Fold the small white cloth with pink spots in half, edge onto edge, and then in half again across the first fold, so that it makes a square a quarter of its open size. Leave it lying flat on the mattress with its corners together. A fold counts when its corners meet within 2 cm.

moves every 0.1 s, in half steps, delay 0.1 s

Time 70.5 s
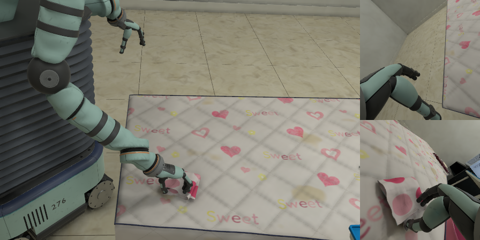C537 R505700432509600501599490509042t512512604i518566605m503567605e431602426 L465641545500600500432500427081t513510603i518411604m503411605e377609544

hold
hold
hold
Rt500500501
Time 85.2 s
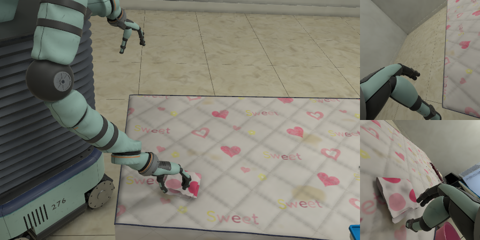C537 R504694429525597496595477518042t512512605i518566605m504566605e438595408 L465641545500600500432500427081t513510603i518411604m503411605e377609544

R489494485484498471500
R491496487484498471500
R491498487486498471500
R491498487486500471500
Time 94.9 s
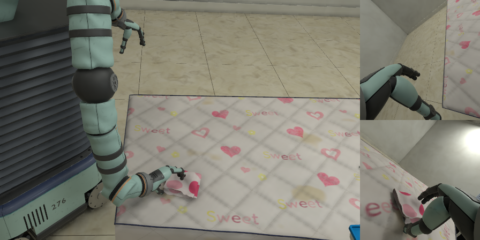C537 R501697435539586534573449545059t513504604i518575605m504575605e458601415 L465641545500600500432500427081t513510603i518411604m503411605e377609544

R485488485492512494500
R487486485490516493500t500501500
R493488490492510496500
hold
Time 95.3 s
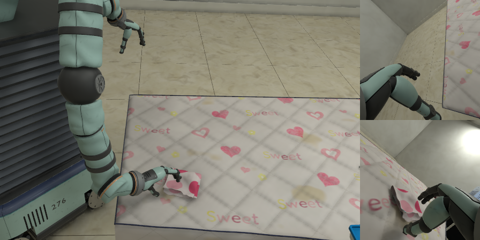C537 R498695431544586525575449541059t512503605i518575605m504575605e452599411 L465641545500600500432500427081t513510603i518411604m503411605e376609544

hold
hold
R507476484493502510500t500494500i500506500m500506500
R514456469489502523500t500489500i500510500m500511500e491434411
R516450467486500529500i500509500
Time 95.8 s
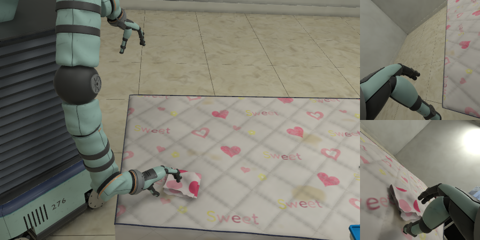C537 R499693430542588522577452542061t512503605i518576605m504576605e449595406 L465641545500600500432500427081t513510603i518411604m503411605e377609544

R516458469484498531500
R516462467482498531500
R514468471484500529500
R509478482491500520500
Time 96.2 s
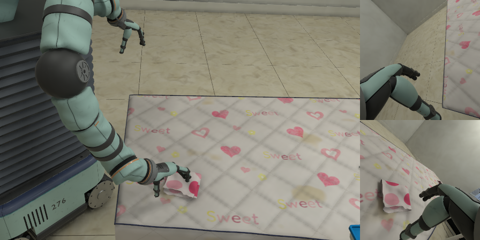C537 R502685422520597511586477546080t512493604i518585605m503585605e449581391 L465641545500600500432500427081t513510603i518411604m503411605e377609544

hold
hold
hold
hold
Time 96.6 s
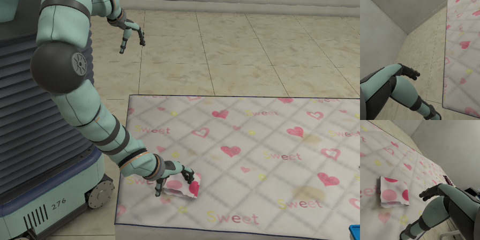C537 R503682420512599507587486547080t512493604i518585605m503586605e449577388 L465641545500600500432500427081t513510603i518411604m503411605e377609544

R508502508494484504500
R515508519490470507500
R519508521489466509500
R521508523489466509500
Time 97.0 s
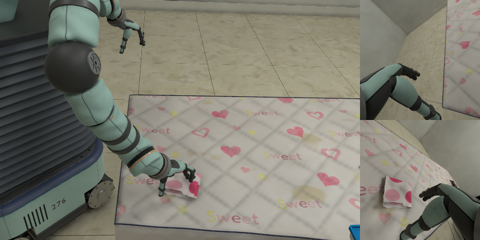C537 R505684422507600503580492560080t512493604i518585605m503586605e455577388 L465641545500600500432500427081t513510603i518411604m503411605e377609544

R519508523489466509500
R519508521489466511500
R519506521487466511500
R519506521487466509500
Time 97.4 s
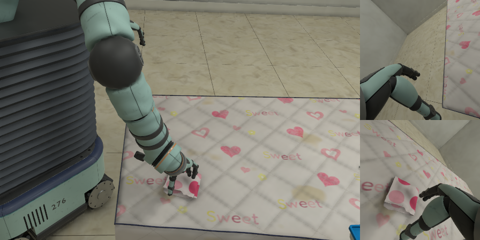C537 R509687427500600496562503579080t512493604i518585605m503586605e473575390 L465641545500600500432500427081t513510603i518411604m503411605e376609544

R519508523489466509500
R519508525489468511500
R521508525492476508500
R518512529496486504500
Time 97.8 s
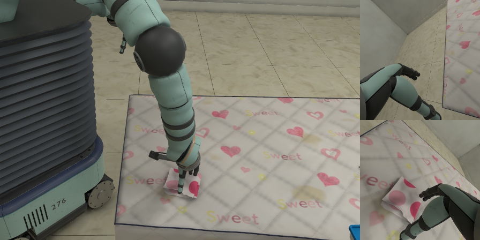C537 R514689432495599487540514591080t512493604i518585605m503586605e492573399 L465641545500600500432500427081t513510603i518411604m503411605e376609544

R513514527498494502500
R507516520
R503514514
R499512510
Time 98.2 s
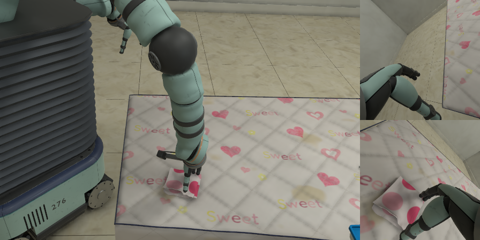C537 R516694437494599486536515592080t512493604i518585605m503586605e498576407 L465641545500600500432500427081t513510603i518411604m503411605e376609544

R499508510
R501504512
R501500514
R501498514
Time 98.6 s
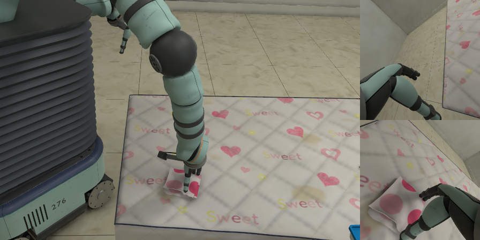C537 R517696439494599486536516592080t512493604i518585605m503586605e498579409 L465641545500600500432500427081t513510603i518411604m503411605e376609544

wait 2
R498496500
hold
R498496502500502500500
R494494506500516500500
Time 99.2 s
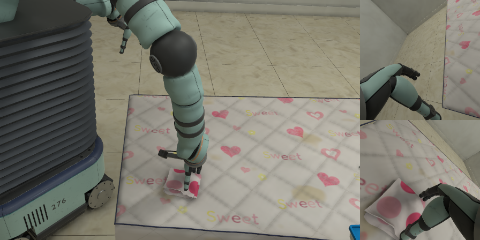C537 R517696440494599486536516592080t512493604i518585605m503586605e498579410 L465641545500600500432500427081t513510603i518411604m503411605e376609544

R489490509500530500500
R487486509500534500500
R487486509500536500500
R489486509500536498500
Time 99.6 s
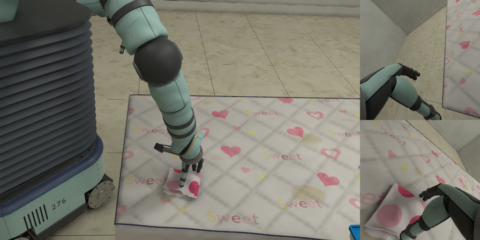C537 R515695442491599487552516584080t512493604i518585605m503586605e489582404 L465641545500600500432500427081t513510603i518411604m503411605e376609544

R492486508500536498500
R490488505500538498500
R490488505500536498500
R490488507500536498500
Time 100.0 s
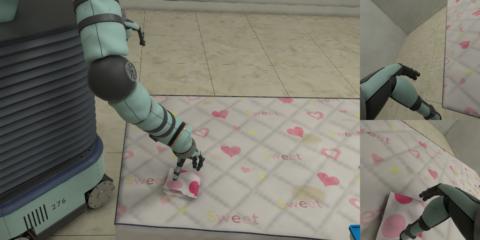C537 R513693444487599490573516566080t512493604i518585605m503586605e466590401 L465641545500600500432500427081t513510603i518411604m503411605e376609544

R486488507500536498500
R476490499500532496500
R463494488500524496500
R447498473502514494500
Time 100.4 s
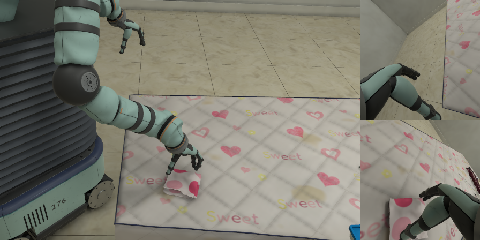C537 R509691445486599493588515545080t512493604i518585605m503586605e448596406 L465641545500600500432500427081t513510603i518411604m503411605e377609544

R440500465502504492500
R434502460502500492500
R432502458504500492500
R434502458504500492500
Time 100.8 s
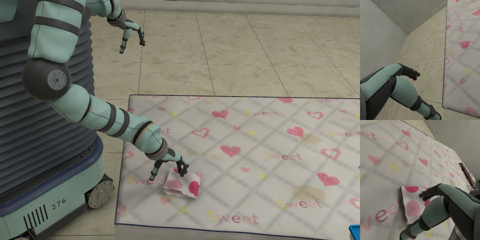C537 R497691437490599496591511539080t512493604i518585605m503586605e435593405 L465641545500600500432500427081t513510603i518411604m503411605e377609544

R434504460502500494500
R444510465502500494500
R459516474
R479524487500500498500
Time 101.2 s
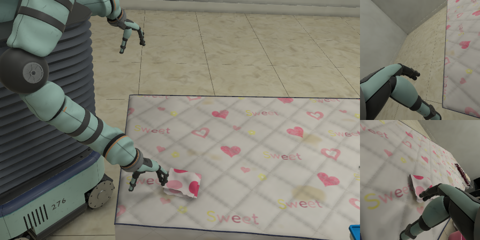C537 R483693429496600498592505540080t512493604i518585605m503586605e427588403 L465641545500600500432500427081t513510603i518411604m503411605e377609544

R496528498
R506522502
R510514505
R512506505
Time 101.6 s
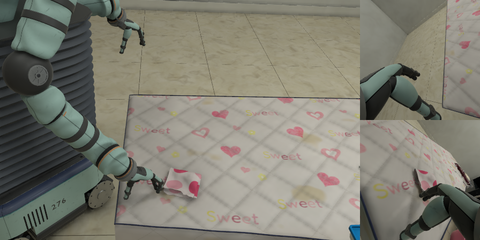C537 R481699428497600498592504540080t512493604i518585605m503586605e429591405 L465641545500600500432500427081t513510603i518411604m503411605e377609544

R514500505
R512498507
R510496507
R510496505
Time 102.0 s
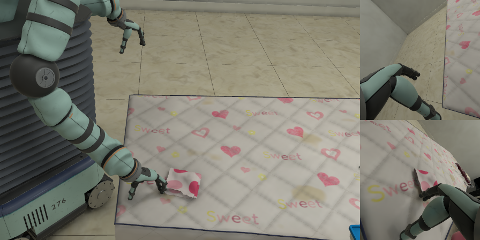C537 R484700429497600498592504540080t512493604i518585605m503586605e431592406 L465641545500600500432500427081t513510603i518411604m503411605e377609544

R512498505
hold
hold
R500496500
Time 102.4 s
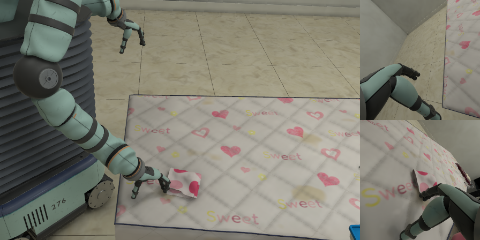C537 R486700430496600498592504540080t512493604i518585605m503586605e432593407 L465641545500600500432500427081t513510603i518411604m503411605e377609544

hold
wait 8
R490496497e507496488
R482496493e513488479
R479494489500500496500e524482467
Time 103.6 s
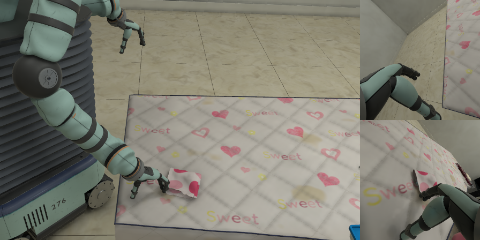C537 R485700430496600499591504540080t512493604i518585605m503586605e432592406 L465641545500600500432500427081t513510603i518411604m503411605e377609544

R473494479498502496500
R472488468497504490500
R481478477499502482500
R503480488493506478500
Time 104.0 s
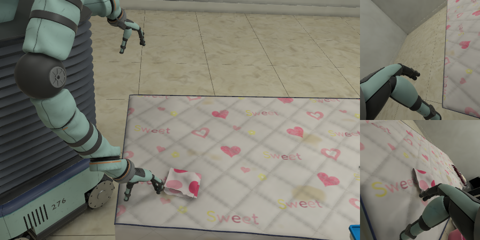C537 R481698426503600499592498539080t512493604i518585605m503586605e436588399 L465641545500600500432500427081t513510603i518411604m503411605e377610544

R522488497483512475500
R530492500477514475500
R534492500475514473500
R534494502475514473500e489530547
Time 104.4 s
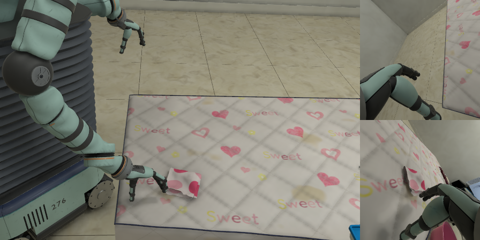C537 R486696425520597486593485533080t512493604i518585605m503586605e429590405 L465641545500600500432500427081t513510603i518411604m503411605e377609544

R530494502477514477500e506526534
R518496501485510485500e509516521
hold
hold
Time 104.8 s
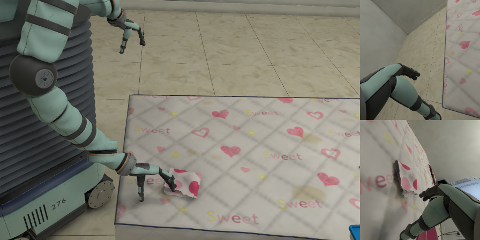C537 R492695424532590471593476528080t512493604i518585605m503586605e428595412 L465641545500600500432500427081t513510603i518411604m503411605e377609544

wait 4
R502498500
hold
hold
hold
R510482495508492506500e510484470
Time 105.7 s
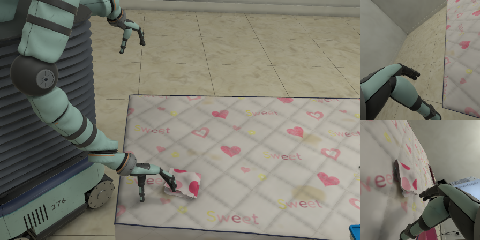C537 R492695424532590471593476528080t512493604i518585605m503586605e428595412 L465641545500600500432500427081t513510603i518411604m503411605e377609544

R519468489515486515500e517466443
R521462487519482517500e523460437
R523462487521482517500
R523462487521482517500
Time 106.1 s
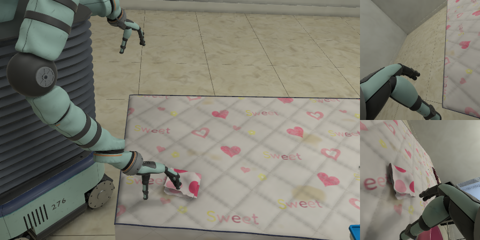C537 R496690423526595482592481534080t512493604i518585605m503586605e431589403 L465641545500600500432500427081t513510603i518411604m503411605e377609544

R523462487521482517500
R523464487519482517500
R521466489517482517500
R510478493511490511500
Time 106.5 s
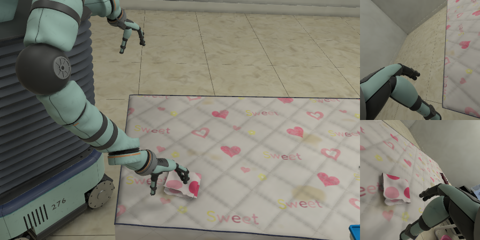C537 R501683421514599499589487544080t512493604i518585605m503586605e444579390 L465641545500600500432500427081t513510603i518411604m503411605e377609544

R504490496506496504500
hold
R500496500500500500500
hold
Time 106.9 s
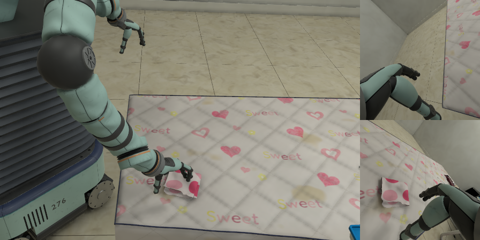C537 R502680420509599505587490548080t512493604i518585605m503586605e454573386 L465641545500600500432500427081t513510603i518411604m503411605e376609544

hold
R500474506
R499450512
R499438514e463474486
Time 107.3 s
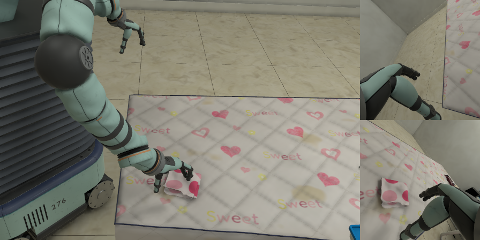C537 R502678420509599505587490548080t512493604i518585605m503586605e451573385 L465641545500600500432500427081t513510603i518411604m503411605e376609544

R499438514e509454474
R499442516
R499446514
R498466508
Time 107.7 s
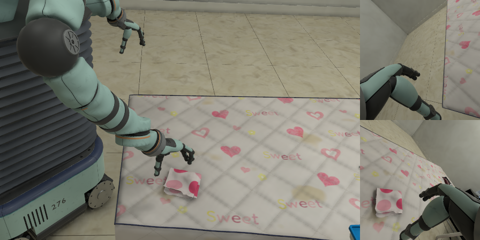C537 R502666424509599505587490548080t512493604i518585605m503586605e450563380 L465641545500600500432500427081t513510603i518411604m503411605e377610544

R498486502
hold
hold
hold
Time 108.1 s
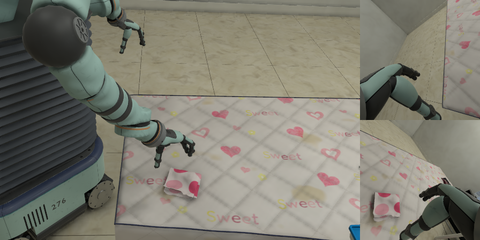C537 R502661425509599505587490548080t512493604i518585605m503586605e453559379 L465641545500600500432500427081t513510603i518411604m503411605e377609544

hold
hold
hold
hold
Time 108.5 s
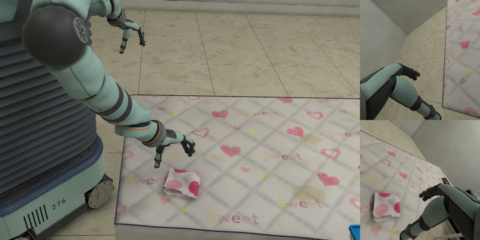C537 R502661425509599505587490548080t512493604i518585605m503586605e453559379 L465641545500600500432500427081t513510603i518411604m503411605e377609544

hold
hold
hold
hold
